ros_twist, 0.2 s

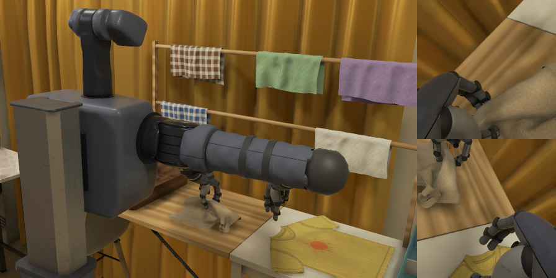R 420 -357 112, 0 0 -100, 81 58 0, 40, tips 15 19 124, 24 74 125, 6 74 125, -10 40 66, -21 39 60. L 495 -100 45, 5 -2 -100, -95 30 -5, 22, tips 15 -31 123, 23 -68 125, 6 -68 125, -10 -43 55, -22 -42 51. Base. Camera -715 -689 680, 86 43 -28, 46 -89 4

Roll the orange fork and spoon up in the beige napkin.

right_twist: {linear: {x: 0.000, y: 0.000, z: 0.000}, angular: {x: 0.00, y: 0.00, z: 0.00}}
right_gripper: {position: 0.040}
right_thumb: {thumb_x: 0.000, thumb_y: 0.000, thumb_z: 0.000}
right_index: {index_x: 0.000, index_y: 0.000, index_z: 0.000}
right_middle: {middle_x: 0.000, middle_y: 0.000, middle_z: 0.000}
right_ring: {ring_x: 0.000, ring_y: 0.000, ring_z: 0.000}
right_little: {little_x: 0.000, little_y: 0.000, little_z: 0.000}
left_twist: {linear: {x: 0.012, y: -0.002, z: 0.017}, angular: {x: 0.01, y: -0.04, z: 0.00}}
left_gripper: {position: 0.007}
left_thumb: {thumb_x: 0.000, thumb_y: 0.000, thumb_z: 0.000}
left_index: {index_x: 0.000, index_y: 0.000, index_z: 0.000}
left_middle: {middle_x: 0.000, middle_y: 0.000, middle_z: 0.000}
left_ring: {ring_x: 0.000, ring_y: 0.000, ring_z: 0.000}
left_little: {little_x: 0.000, little_y: 0.000, little_z: 0.000}
cmd_vel: {linear: {x: 0.000, y: 0.000}, angular: {z: 0.00}}
